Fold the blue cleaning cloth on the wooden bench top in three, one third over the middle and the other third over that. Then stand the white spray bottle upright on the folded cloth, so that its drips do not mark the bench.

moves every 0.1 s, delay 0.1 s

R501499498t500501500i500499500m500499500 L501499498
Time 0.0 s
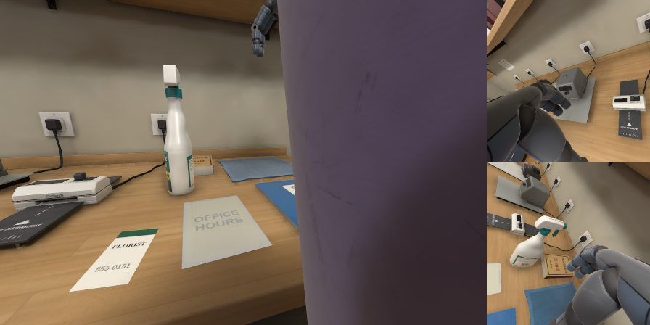C513 R518465347500600500414500550082t517489604i526592607m507592607e584479343 L430450276499600500587500450082t517511604i526408607m507408607e433433194 E440513

R498506500501502499500t500504501i500497500
R493517502504506497500t500512503i500491501m500495501
R487529504506510495500t500504501i500495500m500495500
R483539505507513494500t500508501i500496500m500499500
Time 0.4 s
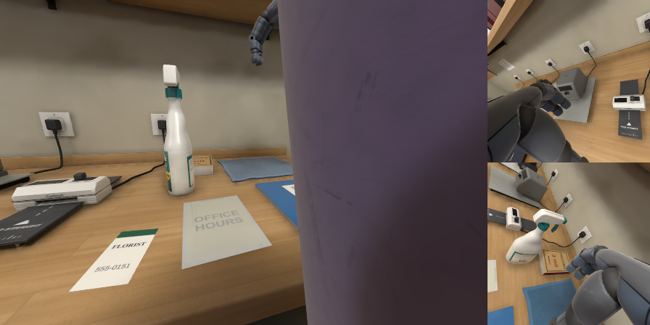C513 R516470348503600504417501556076t517496606i526588607m507588607e583480343 L430450276499600499587500450082t517511604i526408607m507408607e433433194 E440513

R482544506508515493500t500516501i500491500m500497500
R482545507509516493500t500502500i500496500m500496500
R482544507509515493500t500499499i500496500m500496500
R482545507509515493500t500497499i500495500m500495500
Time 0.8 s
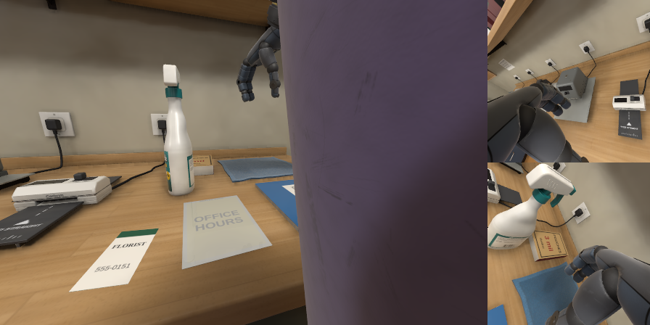C513 R508489352516598513432501573062t517504607i526582607m507582607e582482344 L430450276499600499587500450082t517511604i526408607m507408607e433433194 E440513

R483545507509516493500t500500499
R483545507508516493500t500503500i500495500m500495500e472455504
R483543507508515493500t500503500m500499500
R483542507508514494500t500514500i500490499m500495500
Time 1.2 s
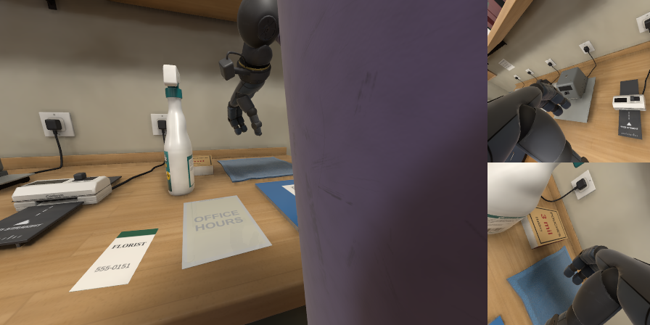C513 R500510356531593520450498587058t517504606i526577607m507577607e575467345 L430450276499600499587500450082t517511604i526408607m507408607e433433194 E440513

R485535506507512495500t500503500i500496500
R489525504505509496500t500502500i500495500m500495500
R495514502503506498500t500501499i500497499m500498499
R499504500t501516498i500488498m500494499
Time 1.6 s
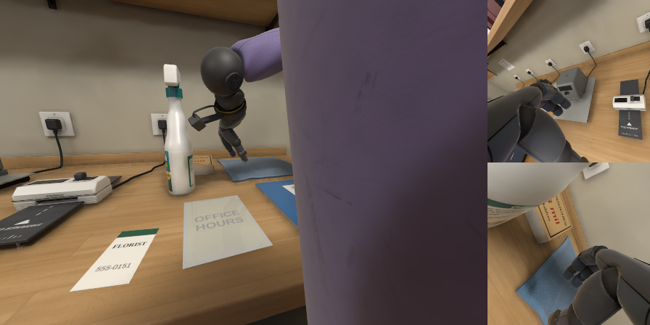C513 R495524359542588523464493593046t517510606i526572607m507572607e554455346 L430450276499600499587500450082t517511604i526408607m507408607e434433194 E440513

Rt500502500i500497500m500497500
Rt500510499i500491499m500495500
Rt499494500i500502500m500502500
hold
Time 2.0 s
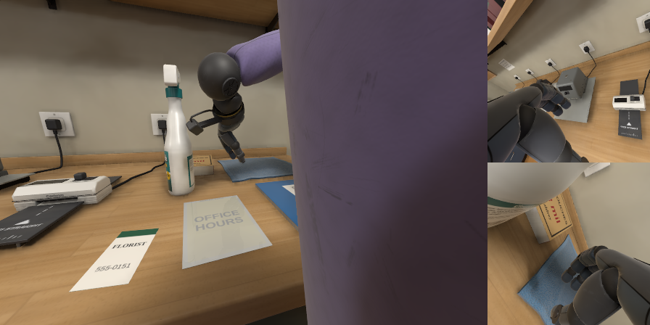C513 R494524359542588523465492593030t517519605i526565606m507565606e551455346 L430450276499600499587500450082t517511604i526408607m507408607e433433194 E440513

hold
R501497498
R501496498
R501497498
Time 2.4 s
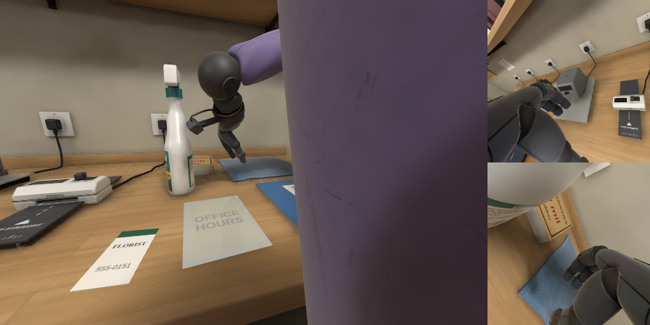C513 R494524359542588523465492593040t516513605i526568606m507568606e552455346 L430450276499600499587500450082t517511604i526408607m507408607e433433194 E440513

hold
hold
R500506500
R500513502
R500517503
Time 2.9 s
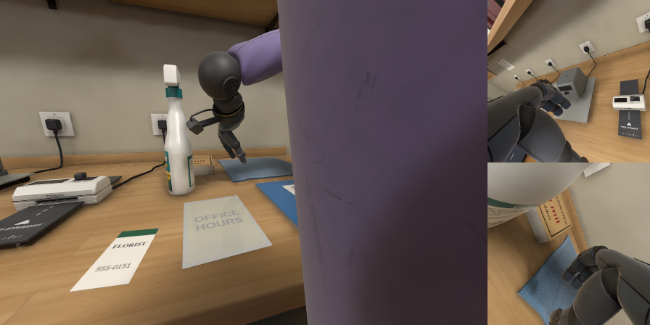C513 R494525359542588523465492593040t516513605i526568606m507568606e551455346 L430450276499600499587500450082t517511604i526408607m507408607e433433194 E440513

R499518503
R499516502
R499512502
R500506501
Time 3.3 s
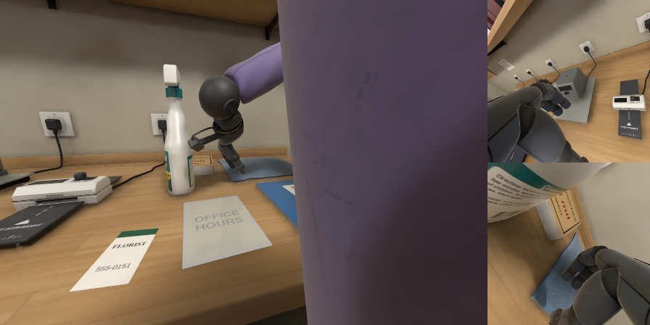C513 R494533361542588523465492593040t516513605i526568606m507568606e548457347 L430450276499600499587500450082t517511604i526408607m507408607e433433194 E440513

R501501499
hold
hold
hold
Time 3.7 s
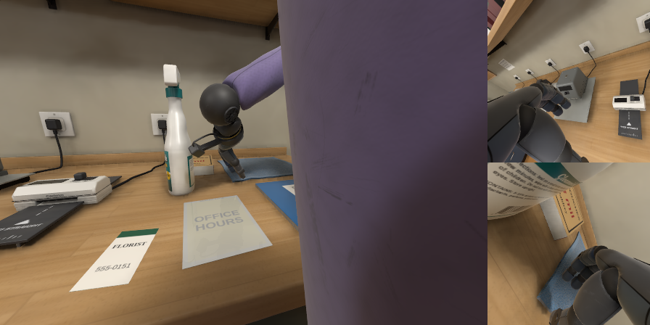C513 R494535361542588523465492593040t516513605i526568606m507568606e547458348 L430450276499600499587500450082t517511604i526408607m507408607e433433194 E440513

R500500499
R500503499
R501504499
R501504499
R501504498
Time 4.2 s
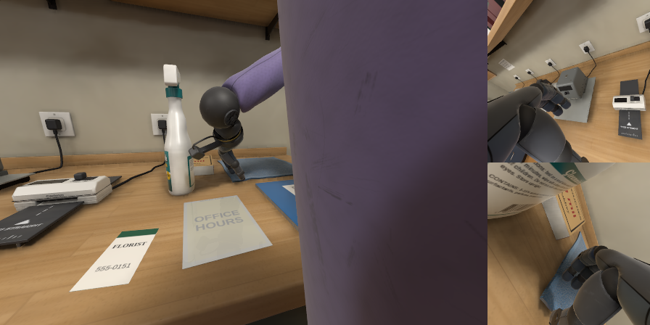C513 R494536361542588523465492593040t516513605i526568606m507568606e546459348 L430450276499600499587500450082t517511604i526408607m507408607e433433194 E440513

R500504498
R500504499
R501498499i500500501
hold
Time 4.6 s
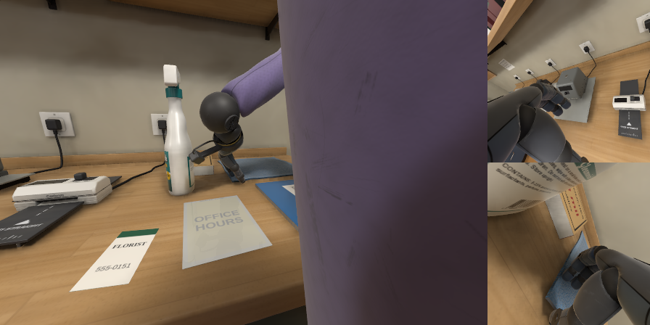C513 R494538361542588523465491593040t516513605i526568606m507568606e545459348 L430450276499600499587500450082t517511604i526408607m507408607e433433194 E440513

hold
hold
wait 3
R500500499
hold
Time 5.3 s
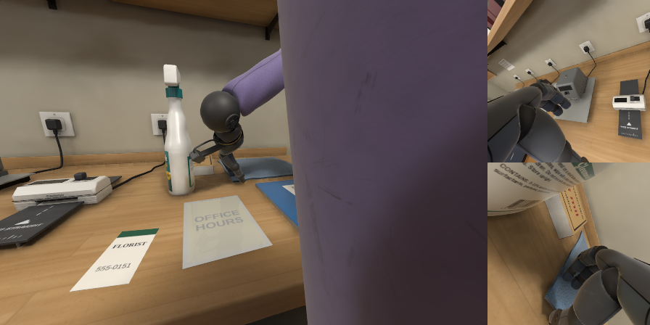C513 R494538361542588523465492593040t516512605i526568606m507568606e546459348 L430450276499600499587500450082t517511604i526408607m507408607e433433194 E440513

R501500498
R501501499
R500501500t501506500i500496500m500498500
R500501501t500504500i500497500m500497500
R500501501t501506500i500496500
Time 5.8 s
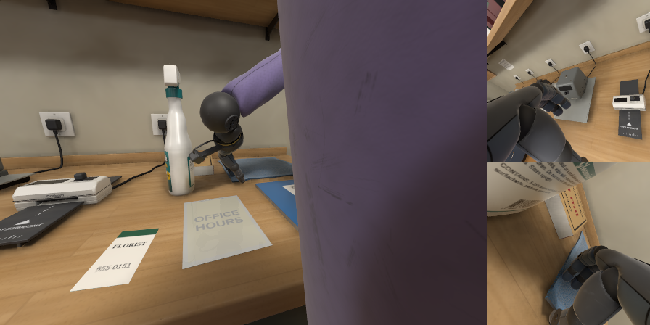C513 R494538361542588523465492593038t516513605i526567606m507567606e545459348 L430450276499600499587500450082t517511604i526408607m507408607e433433194 E440513

R500501501t501519496i500487497m500493499
R500501502t503531490i500478493m500488497
R500501502t503532487i500476491m500486497
R500501501i500480492m500490498
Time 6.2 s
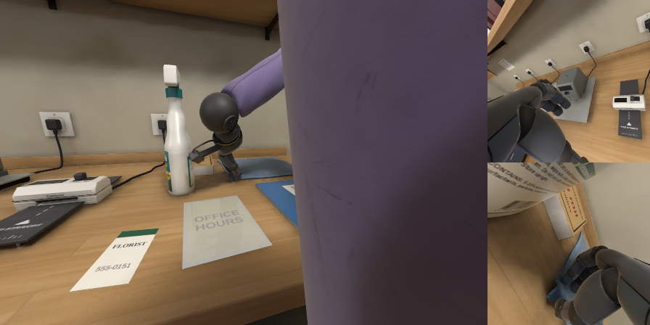C513 R493538363541588523465492593010t518532602i526557604m507558604e545459348 L430450276500600499587500450082t517511604i526408607m507408607e433433194 E440513

R500500501t502515493i500483493m500493499
R500501501m500493499
R500501502t502516492i500483492m500492498
R500502502t502516493i500484493
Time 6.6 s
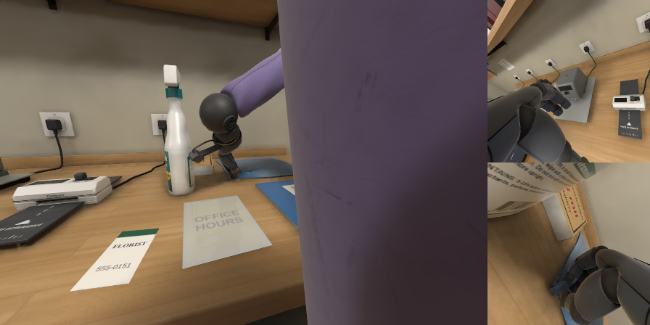C513 R493538364542588523465492593000t518538601i526552604m507552604e545459348 L430450276499600499587500450082t517511604i526408607m507408607e433433194 E440513

R500502502t503518491i500482491m500492497
R500502502t503521489i500481490m500490497
R501502503t503522488i500480489m500490496
R501501503i500480489m500490496
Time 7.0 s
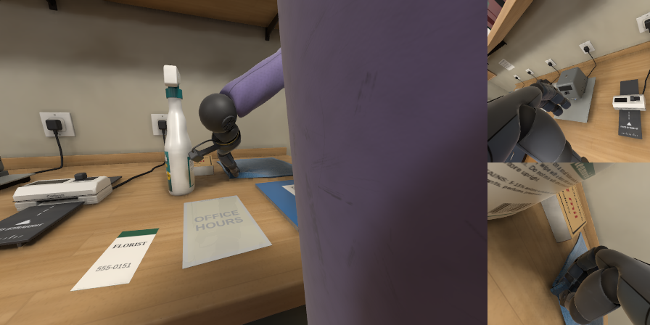C513 R492538365541588523465492593000t518538601i526551605m507551605e545460348 L430450276499600499587500450082t517511604i526408607m507408607e433433195 E440513

R501501503t504523488i500480489m500490496
R501502502m500489496
Rt504524487i500479488
Rm500488495
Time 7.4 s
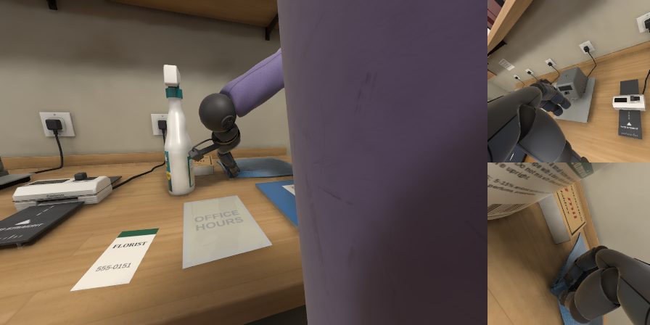C513 R492538366541588523465492593000t518538602i526550605m507550605e545459348 L430450276500600499587500450082t517511604i526408607m507408607e433433194 E440513

Rt504525486i500478488
hold
Ri500478487
Rm500488494 E501500
E516496
E543490
E568484
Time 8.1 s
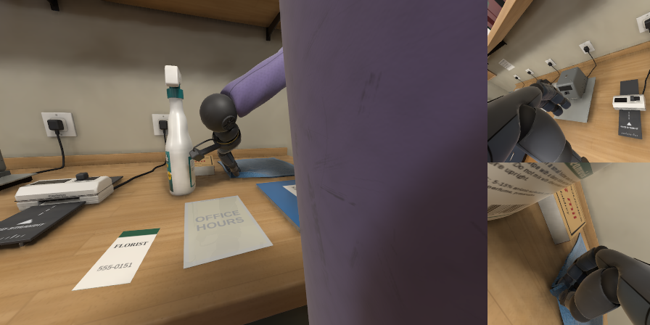C513 R494538366542588523467492594000t518538603i526550606m507550606e547460348 L431450277499600499586500449082t517511604i526408607m507408607e433433195 E441513

E576482
E560486
hold
hold
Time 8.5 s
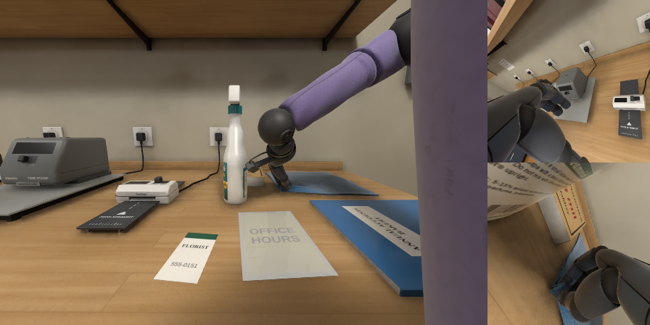C509 R532539362546588510494492599000t518538603i526550606m507550606e578461330 L447452294499600500568500427082t517511604i526408607m507408607e426435216 E457509

hold
hold
hold
hold
R501499499500500501500
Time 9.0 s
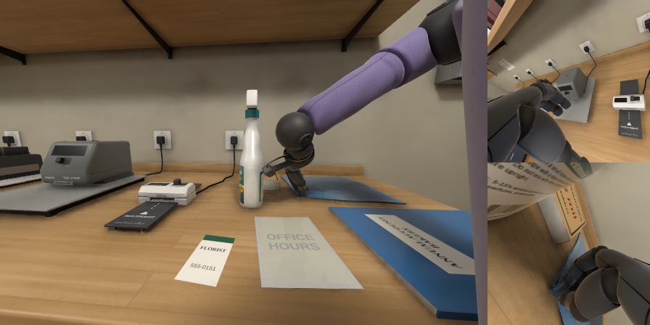C508 R539540360547588508499492600000t518538603i526550606m507550606e583461325 L450452297499600500564500423082t517511604i526408607m507408607e425435219 E460509

R502498499499501504500
R503498499498501509500
R504495499497501514500
R504492499497501517500m500487494
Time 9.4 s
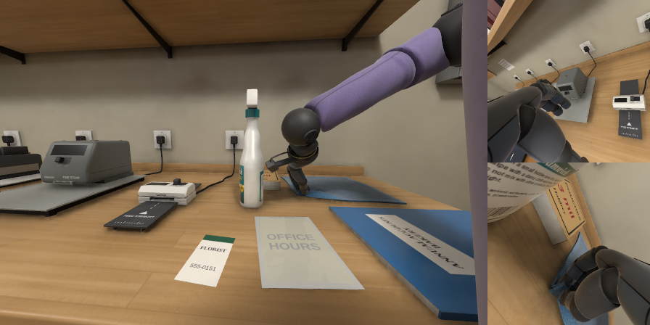C509 R540539360538592505501494600000t518538603i526550606m507550606e588462324 L450452297499600500564500423082t517511604i526408607m507408607e425435219 E460509

R504491499498501518500
R504491499498501518500
R504491499497501518500t504526485i500477486
R504492499498500518500
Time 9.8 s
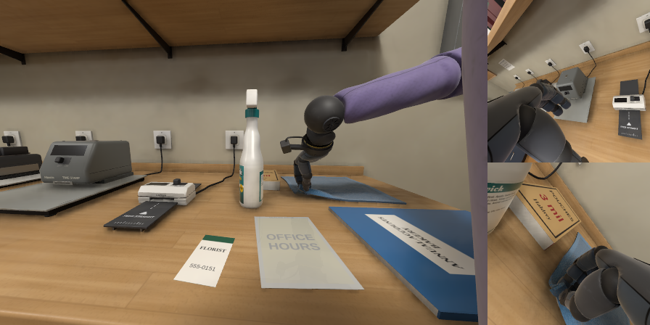C509 R541536360512599501504498600000t517538603i526550606m507550606e605471317 L450452296499600500564500423082t517511604i526408607m507408607e425435219 E460509

R505492498500500518500
R506492498500500518500
R506492498500500519500
R507493499501500519500
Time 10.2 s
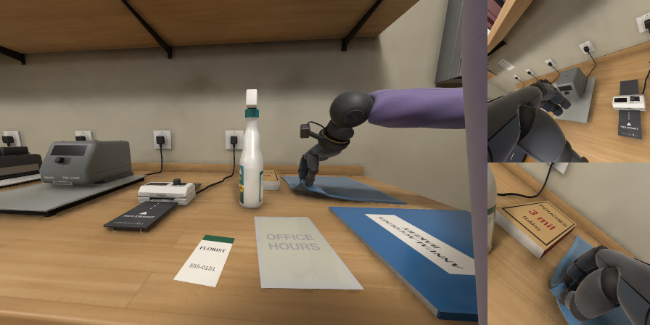C509 R543533360485599499504501600000t517538603i526550606m507550606e618492307 L450452297499600500564500423082t517511604i526408607m507408607e425435219 E460509

R508495499501500518500
R508496498501500518500
R508496498501501519500e503532473
R508496498501501519500
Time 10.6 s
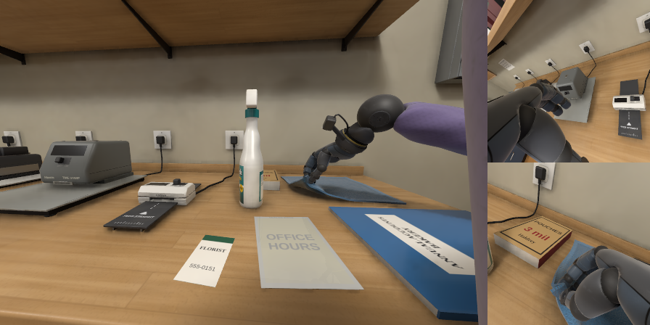C509 R545532360458591501504501600000t517538603i526550606m507550606e622513295 L450452297499600500564500423082t517511604i526408607m507408607e425435219 E460509

R509496498500501518500
R510497498500501518500
R511497498500501518500
R512497498499502518500
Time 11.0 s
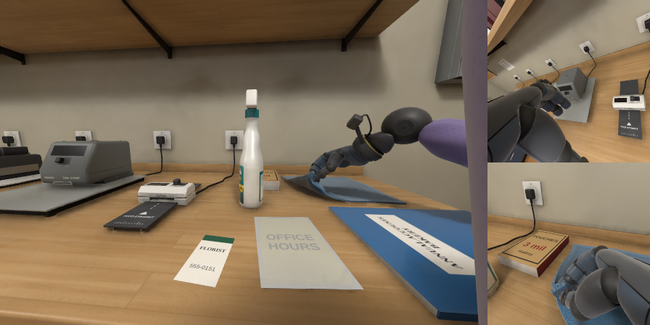C509 R549531360435576502505502600000t517538603i526550606m507550606e622525283 L450452297499600500564500423082t517511604i526408607m507408607e425435219 E460509

R512497498498502518500i500477486
R513498497498503518500
R514498496497503518500m500487494
R500499498500500500500
